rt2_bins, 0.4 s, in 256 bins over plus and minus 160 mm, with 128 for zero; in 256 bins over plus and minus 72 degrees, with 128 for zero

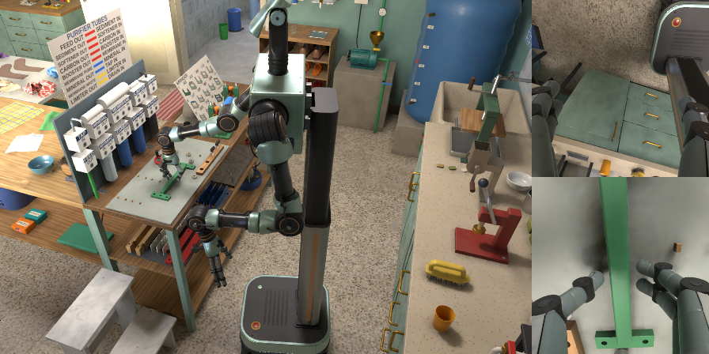R 569 -261 36, 0 0 -100, 96 -27 0, 36, tips 0 -27 146, 12 26 147, -12 26 147. L 224 313 77, -36 17 -92, -5 -99 -16, 126, tips 0 75 145, 12 -74 147, -12 -74 147. Base. Camera -10 1289 1293, 6 -78 -62, -100 -8 -1

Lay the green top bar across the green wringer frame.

0 128 128 125 128 128 128 184 128 128 128 128 128 128 128 128 128 128 128 128 128 128 128 0 128 128 128 128 128 128 128 128 128 128 128 128
